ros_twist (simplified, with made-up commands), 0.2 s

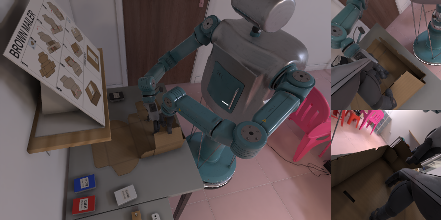R 475 -74 15, 12 1 -99, 9 100 2, 80, tips 15 0 125, 20 96 125, 4 95 125. L 466 38 109, 15 37 -91, 11 91 39, 21, tips 16 -22 106, 17 -73 108, 6 -44 74. Base. Camera 776 473 822, -38 -56 -73, -87 48 9

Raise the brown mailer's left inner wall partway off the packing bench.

right_twist: {linear: {x: 0.000, y: 0.000, z: 0.000}, angular: {x: 0.00, y: 0.00, z: 0.00}}
right_gripper: {position: 0.080}
right_thumb: {thumb_x: 0.000, thumb_y: 0.000, thumb_z: 0.000}
right_index: {index_x: 0.000, index_y: 0.000, index_z: 0.000}
right_middle: {middle_x: 0.000, middle_y: 0.000, middle_z: 0.000}
left_twist: {linear: {x: 0.000, y: -0.009, z: -0.002}, angular: {x: 0.04, y: 0.00, z: 0.01}}
left_gripper: {position: 0.020}
left_thumb: {thumb_x: 0.000, thumb_y: 0.000, thumb_z: 0.000}
left_index: {index_x: 0.000, index_y: 0.000, index_z: 0.000}
left_middle: {middle_x: 0.000, middle_y: 0.000, middle_z: 0.000}
cmd_vel: {linear: {x: 0.000, y: 0.000}, angular: {z: 0.00}}
